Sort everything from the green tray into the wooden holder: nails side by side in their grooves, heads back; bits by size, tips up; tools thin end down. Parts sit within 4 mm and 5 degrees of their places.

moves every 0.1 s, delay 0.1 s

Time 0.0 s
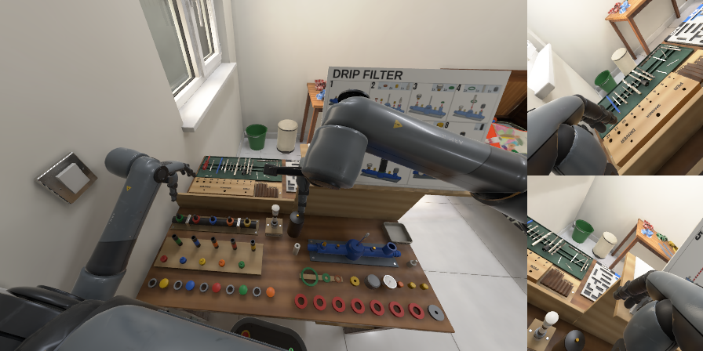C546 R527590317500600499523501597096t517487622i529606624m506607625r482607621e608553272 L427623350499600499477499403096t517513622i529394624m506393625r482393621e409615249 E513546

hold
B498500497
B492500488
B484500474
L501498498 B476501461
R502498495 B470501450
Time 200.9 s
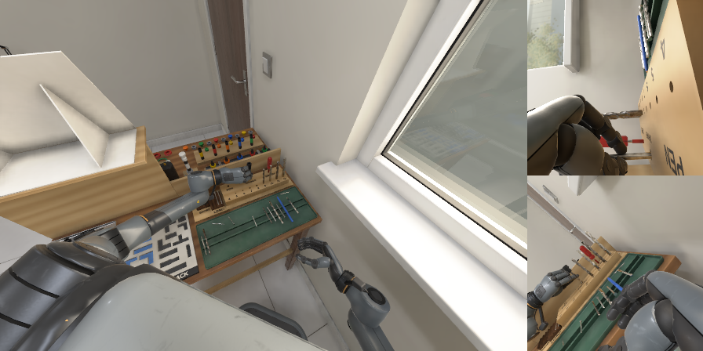C548 R533653296405518526529517594031t517523623i526570625m506570624r485570621e576615177 L483648380548543576413533537000t516462623i524444625m506455564r486458557e408604279 E520548

L498500499m500500501
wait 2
L500501500
Lt502495499i500505498
Lt501498500i500502500
Lt500501500i500499500
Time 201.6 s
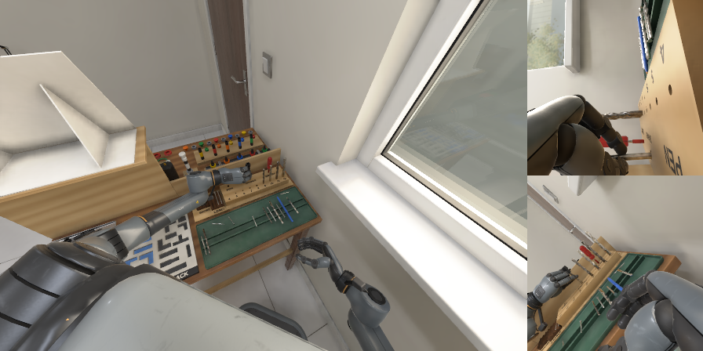C548 R533653296405518526529517594031t517523623i526570625m506570624r485570621e576615178 L483648379548543576413533537000t517463624i524444625m506455565r487458558e407604278 E520548

Lt500502500i500499500
Lt500502500i500498500
Lt500503500i500498500
Lt500505500i500495500m500500501r500501501
Lt501506500i501494500m500501505r500501505
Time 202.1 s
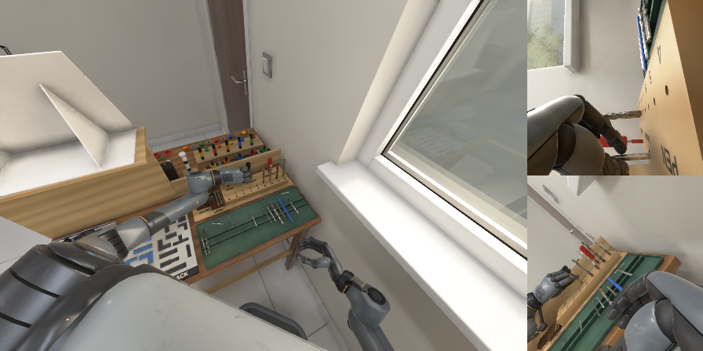C548 R533653296405518526529517594031t517523623i526570625m506570624r485570621e576615177 L483648379548543576413533537000t516465624i524442626m506455565r487458558e407604278 E520548

Lm500500506r500502506
Lm500500506r500501506
Lm500500505r500501504
Li500500499r500500503
hold
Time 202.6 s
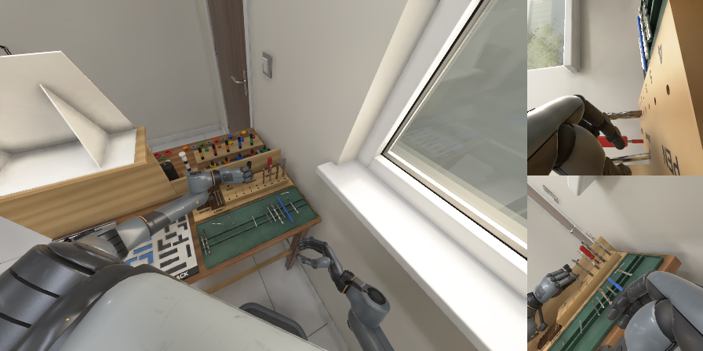C548 R533653296405518526529517594031t517523623i526570625m506570624r485570621e576615177 L483648379548543576413533537009t517471624i525436626m506456572r487460565e407604278 E520548

Lm500500501
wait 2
L499496495
L499492491
L499485487499498503500
L500479486498495507500
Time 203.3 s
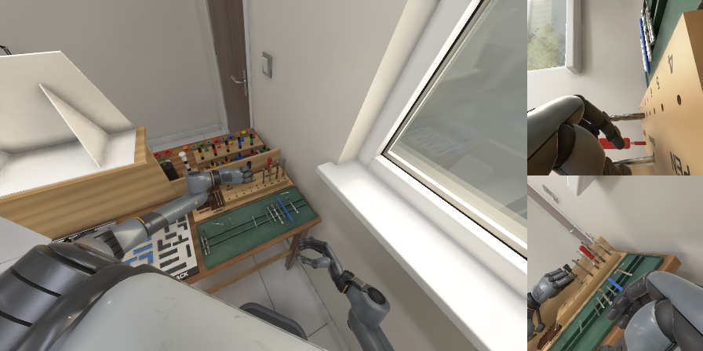C548 R533653296405518526529517594031t517523623i526570625m506570624r485570621e576615177 L482647377548543576413533537009t517471624i525436625m506456575r487460567e406603276 E520548

L501474489497491511500
L503472493495488514500
L505473499493487515500
L505477504491486513500
L502483508491487510500
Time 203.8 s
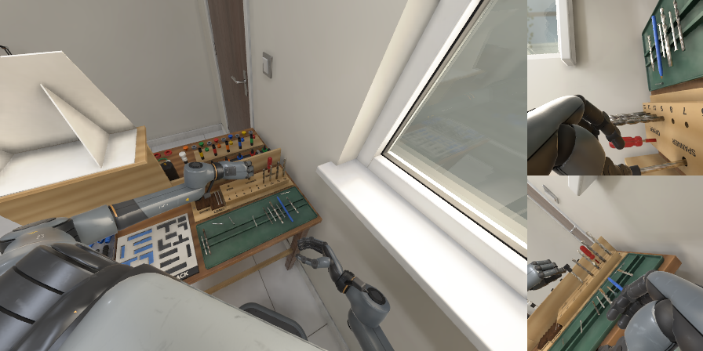C548 R533653296405517526529517594031t517523623i526570625m506570624r485570621e577615178 L483634373524557578403515519009t517471624i525436625m506456575r487460567e393585279 E520548

L499487510492489507500
L497491512492491505500
L496494513493493504500
L497497514494494503500
L498499514495495503500
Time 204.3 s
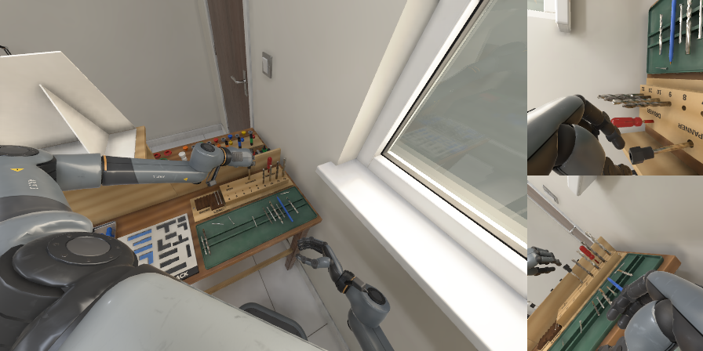C548 R533653296405517526529517594031t517523623i526570625m506570624r485570621e576615178 L482627378500570571400503497009t517471624i525436625m506456575r487460567e395556296 E520548

L498500511496497502500
L499501507
L499501503
L500500501
hold
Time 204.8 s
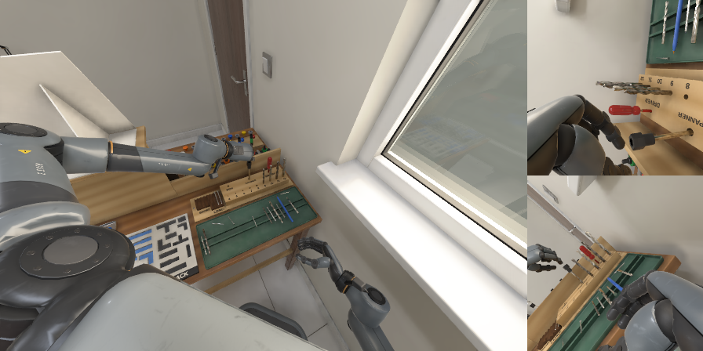C548 R533653296405518526529517594031t517523623i526570625m506570624r485570621e576615177 L480628383495574567400500492009t517471624i525436625m506456575r487460567e398550301 E520548

hold
hold
hold
L501500499500498500500t500506499i501494500
L503500499500495500500t500508499i501492500
L505500499500492500500
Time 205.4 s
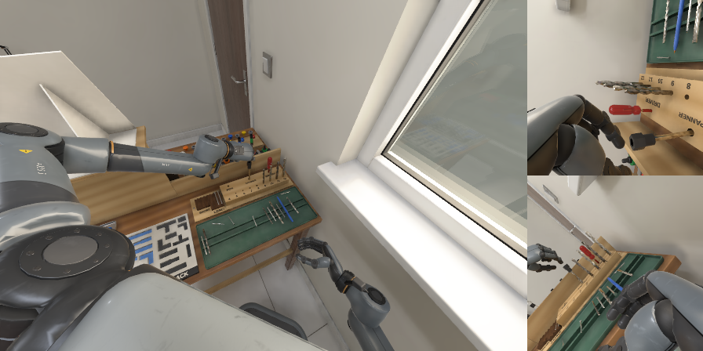C548 R533653296405518526529517594031t517523623i526570625m506570624r485570621e577615177 L481628383494574567400500491010t517472624i525435625m506456575r487460567e399550301 E520548

L507500499500490500500
L508501499500489500500
L507503499500489501500
L506505499500490500500
L505507499500493500500
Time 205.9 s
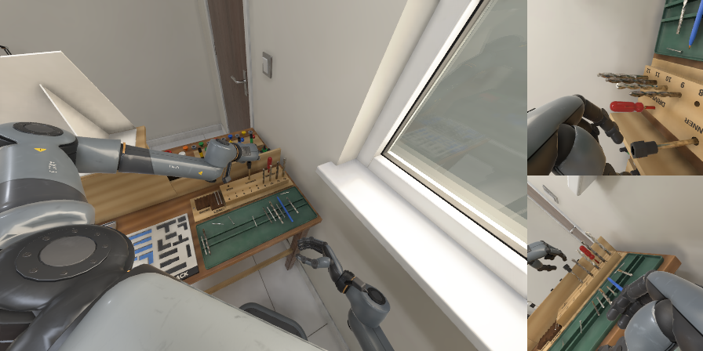C548 R533653296405518526529517594031t517523623i526570625m506570624r485570621e576615177 L484629383480574564404499471020t517479623i526428625m506456575r487460567e402552304 E520548

L502509500500496500500
L500511500
L500510500
L500508500
L500506500
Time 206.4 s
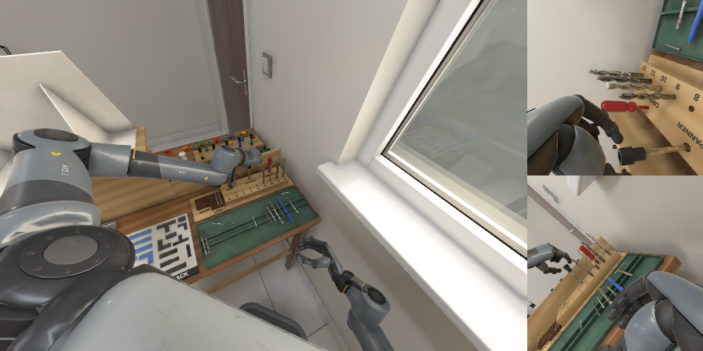C548 R533653296405518526529517594031t517523623i526570625m506570624r485570621e577615177 L485634383477574563406500466020t517479623i526428625m506456575r487460567e404556306 E520548

L501504500
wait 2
Lt500498500i500501500
Lt500496500i500504500
hold
Li500504500
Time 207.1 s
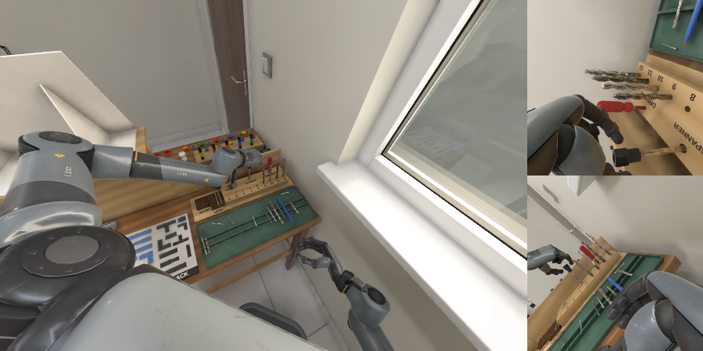C548 R533653296405518526529517594031t517523623i526570625m506570624r485570621e576615177 L485635383477574563406500466018t517478623i526429625m506456575r487460567e404558306 E520548

Lt500497500i500504500
hold
Li500504500
Lt500497500i500504500
Li500504500
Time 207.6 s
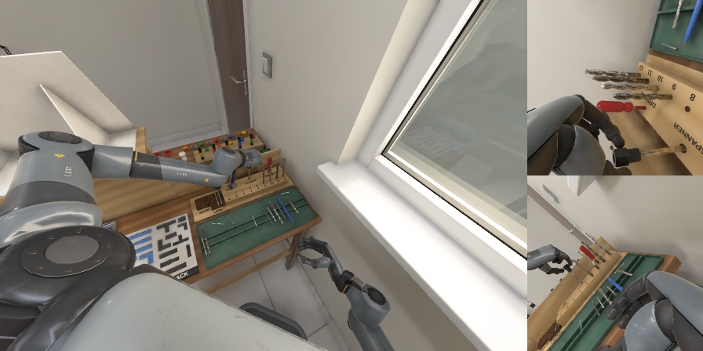C548 R533653296405518526529517594031t517523623i526570625m506570624r485570621e576615177 L485635383477574563406500466011t517474623i525435625m506456575r487460567e404558306 E520548

Lt500497500i500504500
Lt500497500i500504500
Lt500501500i500499500
Lt500498500i500503499m500500499r500500499
Lt500493498i499507497m500500497r500500497
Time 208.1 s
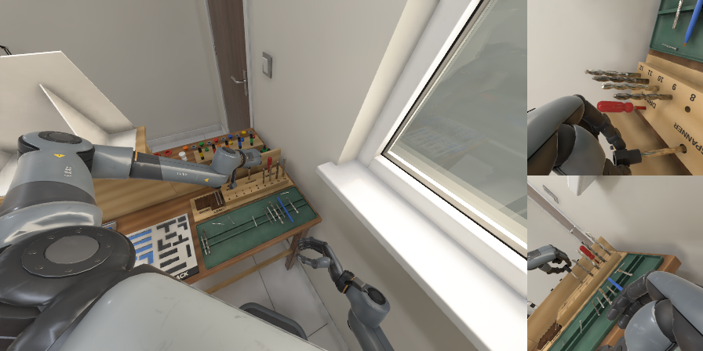C548 R533653296405518526529517594031t517523623i526570625m506570624r485570621e576615177 L485635383477574563406500466008t517472623i525438625m506456575r487460567e404558306 E520548

hold
Lm500500497r500500497
L500500500m500500497r500500497
L499500500500502500500m500500497
L499500499500504500500m500500497r500500497
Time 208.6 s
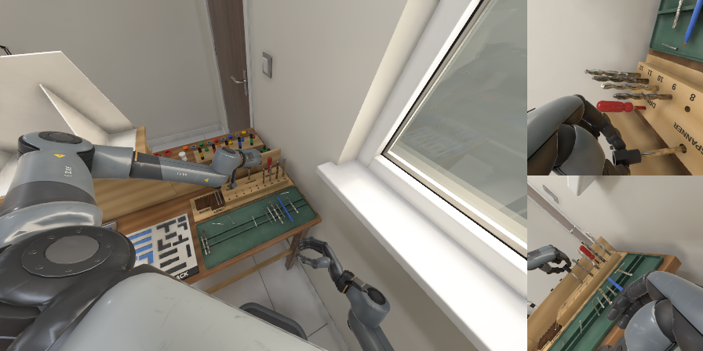C548 R533653296405518526529517594031t517523623i526570625m506570624r485570621e576615177 L485635383478574563406500467006t516471623i525440624m506456570r487459562e404558306 E520548

L499499499500507500500
L499499499500510500500m500500497r500500497
L498499499500511501500
L498500499500510500500
L499500499500508500500t501493499m500500497r500499498
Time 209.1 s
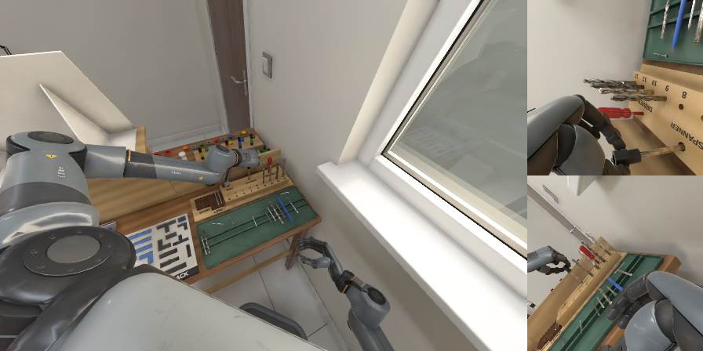C548 R533653296405518526529517594031t517523623i526570625m506570624r485570621e577615177 L485635382488574566402499482006t517471623i525440624m506456566r487459558e402557304 E520548

L499500499500505500500t501495499i500504499m500500498r500499499
L500499500500503500500t500498500i500501500m500499500
Lt500501500i500499500m500500502r500501501
Li500499500
Lt500502500i500498500
